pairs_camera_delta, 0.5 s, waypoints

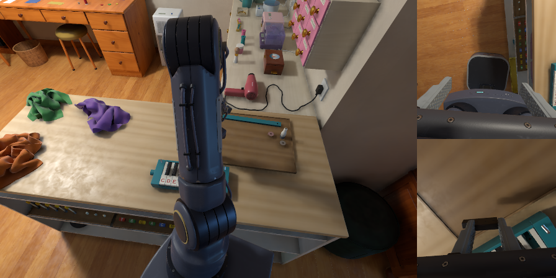R 3 21 838, -5 58 81, 77 54 -34, 36. L -391 196 304, 0 62 78, 37 -73 58, 110. Base. Head -68 52. Camera 1535, 0 -62 -79

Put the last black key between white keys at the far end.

R: position x=+19 y=+83 z=-64 rotation rx=+1.1 ry=+31.3 rz=+41.1 grip=-35 | L: position x=+0 y=+0 z=+0 rotation rx=+0.1 ry=+0.0 rz=+0.0 | base forward=+0 left=+0 turn_left=+0.0
